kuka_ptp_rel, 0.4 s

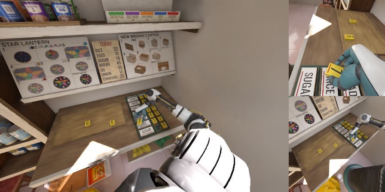R joints 5 52 95 96 -83 -31, 377 -341 60, -31 35 -88, 71 70 2, 17, tips 15 25 124, 15 69 125, 7 45 63, -10 42 56, -22 42 51. Torso joints 448. Base. Head -45 40. Camera 51 -66 660, 54 -54 -65, -71 -71 0

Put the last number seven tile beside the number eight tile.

PTP_REL {A1 -10.01, A2 12.46, A3 -1.43, A4 13.62, A5 -2.77, A6 -18.58}
GRIP(2.1)
